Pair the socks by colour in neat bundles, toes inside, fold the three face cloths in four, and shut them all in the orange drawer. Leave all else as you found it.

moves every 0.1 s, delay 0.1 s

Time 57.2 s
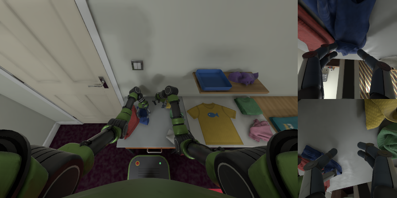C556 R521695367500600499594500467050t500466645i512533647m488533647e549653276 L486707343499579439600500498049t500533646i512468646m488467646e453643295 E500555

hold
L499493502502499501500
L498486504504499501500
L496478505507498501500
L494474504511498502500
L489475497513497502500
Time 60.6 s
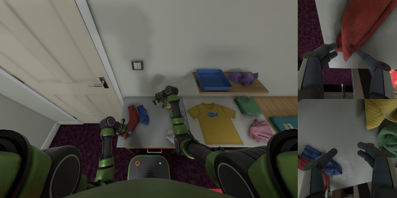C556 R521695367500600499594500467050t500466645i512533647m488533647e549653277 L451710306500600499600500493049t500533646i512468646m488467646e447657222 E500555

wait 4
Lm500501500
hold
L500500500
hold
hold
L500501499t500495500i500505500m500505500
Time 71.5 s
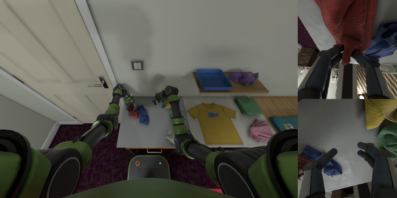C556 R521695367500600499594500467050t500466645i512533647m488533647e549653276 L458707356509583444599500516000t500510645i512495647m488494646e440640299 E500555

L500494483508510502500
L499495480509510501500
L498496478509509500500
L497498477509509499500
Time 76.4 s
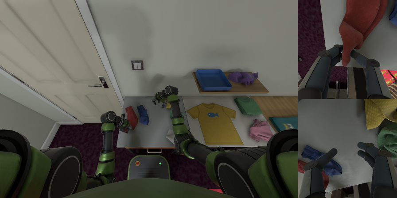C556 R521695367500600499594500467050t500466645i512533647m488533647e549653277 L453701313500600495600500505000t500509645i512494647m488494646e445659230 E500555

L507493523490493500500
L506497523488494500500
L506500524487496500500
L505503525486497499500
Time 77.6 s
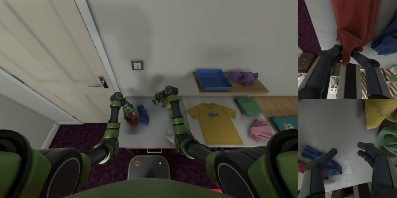C556 R521695367500600499594500467050t500466645i512533647m488533647e549653277 L458704335505588453599503516000t500509645i512495647m488494646e442655272 E500555

L500508513490500498500
L500506510493500499500
hold
L501501502
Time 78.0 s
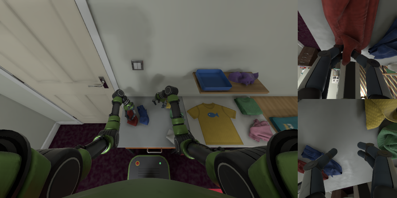C556 R521695367500600499594500467050t500466645i512533647m488533647e549653276 L458707340507581442599502515000t500509645i512495647m488494646e441650284 E500555

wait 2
L500500499
hold
Lt500475485i500520489m500519489
Lt500493494i500502496m500502496
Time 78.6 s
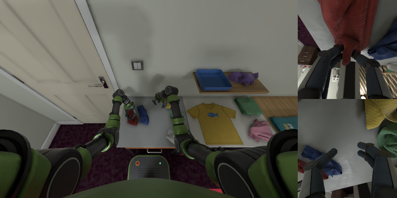C556 R521695367500600499594500467050t500466645i512533647m488533647e549653276 L458707340507581442599502515000t500509645i512495647m488494646e441649284 E500555

Lt500515500i500481500m500481500
Lt500524501i500477500m500476500
Lt500527502i500472500m500473501
Lt500516501i500484500m500484500
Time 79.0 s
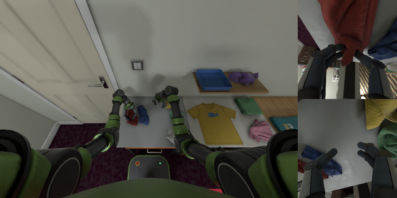C556 R521695367500600499594500467050t500466645i512533647m488533647e549653276 L458707340507581442599502515037t500528645i512475646m488474646e441650284 E500555

Lt500505500i500493500m500494500
hold
hold
hold
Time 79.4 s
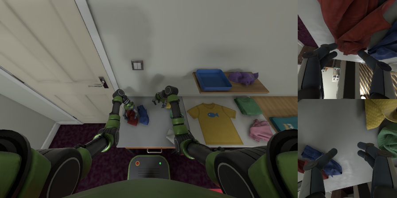C556 R521695367500600499594500467050t500466645i512533647m488533647e549653276 L458707340507581442599502515049t500534645i512468646m488468646e441650284 E500555

hold
hold
hold
hold
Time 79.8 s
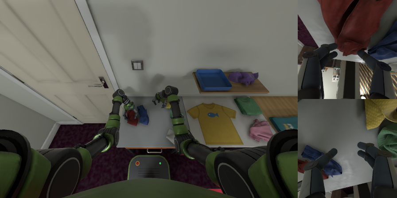C556 R521695367500600499594500467050t500466645i512533647m488533647e549653276 L458707340507581442599502515048t500534645i512468646m488468646e441650284 E500555

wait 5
L499492502502500500500
L498484505504499501500
L496476508508497503500
L493472507512495504500
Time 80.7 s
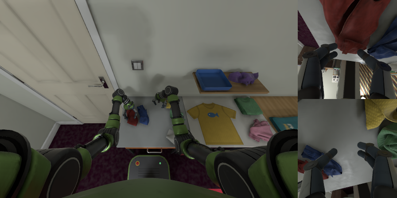C556 R521695367500600499594500467050t500466645i512533647m488533647e549653276 L458704341507583444599503516048t500534645i512468646m488468646e441650283 E500555

L490472502514492505500
L486475496514490506500
L483481491513488506500
L481486487513487506500
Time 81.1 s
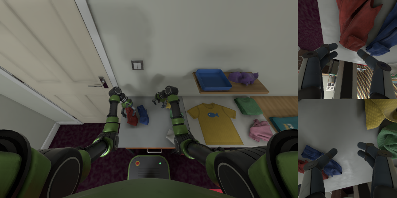C556 R521695367500600499594500467050t500466645i512533647m488533647e549653276 L454696342506590458597505525048t500534645i512468646m488468646e441654274 E500555

L480489483513487505500
L479490482513487505500
L479491481513487505500
L479492481513486506500
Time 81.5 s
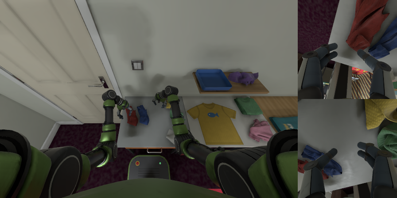C556 R521695367500600499594500467050t500466645i512533647m488533647e549653277 L448693338506596472591506540048t500534645i512468646m488468646e441657261 E500555

L481492482512487506500
L483492483511488505500
L485494486509490504500
L488495489507493503500
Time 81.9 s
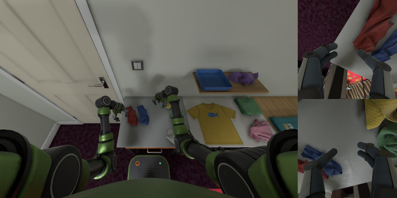C556 R521695367500600499594500467050t500466645i512533647m488533647e549653277 L442690333503599486584505554048t500534645i512468646m488468646e442659249 E500555

L493497493504496502500
hold
L499499498
hold
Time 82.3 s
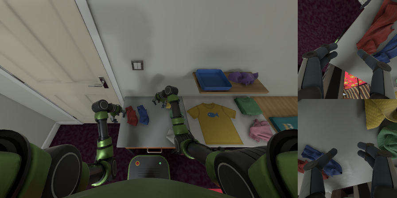C556 R521695367500600499594500467050t500466645i512533647m488533647e549653277 L439690331502600491581504558048t500534645i512468646m488468646e443659246 E500555

hold
B500503500
B499513500
B498526500
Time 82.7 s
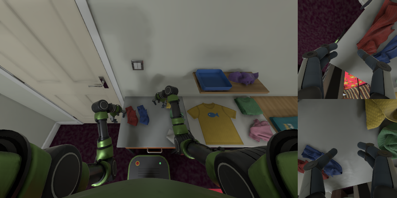C556 R521695367500600499594500467050t500466645i512533647m488533647e549653277 L438690331501600491581504558048t500534645i512468646m488468646e442659246 E500555

B497539500
B497549500
B496556500
B496558500
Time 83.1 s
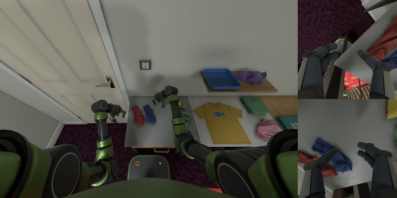C555 R522691368500600499594500466050t500466645i512533647m488533647e552649277 L439686333501600491582504557048t500534645i512468646m488468646e445656247 E500555

B496557500
B496553500
B496545500
B497535501
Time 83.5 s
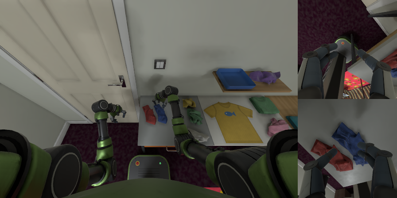C555 R520694366500600499594499466050t500466645i512533647m488533647e550653276 L438689332502600491582504557048t500534645i512468646m488468646e443659246 E500555

B499523501
B500510500
hold
hold
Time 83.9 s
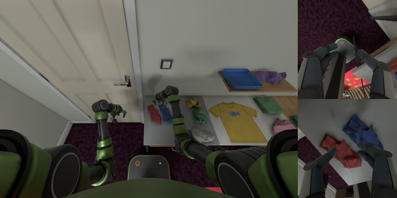C555 R524692367501600499594499466050t500466645i512533647m488533647e552651277 L442687332502600491582504557048t500534645i512468646m488468646e445657247 E500555

hold
hold
hold
hold
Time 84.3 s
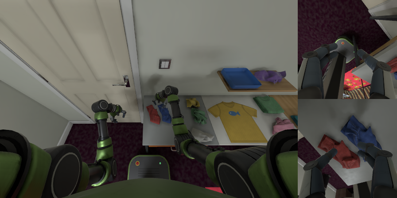C555 R523691370500600499594500467050t500466645i512533647m488533647e551650280 L441686335501600491581504558048t500534645i512468646m488468646e444656249 E500555

hold
hold
hold
R502500500500502500500t500507500i500492500m500492500
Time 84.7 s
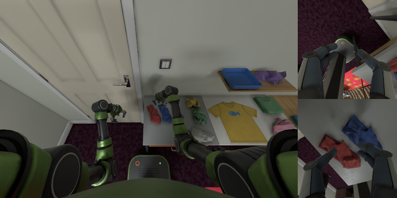C555 R523692368500600499594500467050t500466645i512533647m488533647e551650278 L440687333501600491582504558048t500534645i512468646m488468646e444657248 E500555

R502501501500505500500t500503500i500498500m500498500
R503503502500510500500t500513497i500490498m500490498
R504504503500514500500t500505500i500495500m500495500
R505505504501518500500m500495500
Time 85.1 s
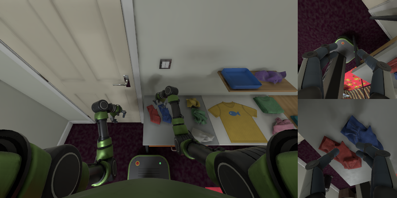C555 R523693369500600499591500458033t500475644i512525646m488525646e551651278 L440687333501600491582504558048t500534645i512468646m488468646e444657248 E500555

R506505505501519500500t500502502i500497501m500496501
R506505505501520500500t500507499i500495499m500494499
R506506505500520500500t500520493i500485495m500485495
R507506505500521500500t500505499i500496499m500496499
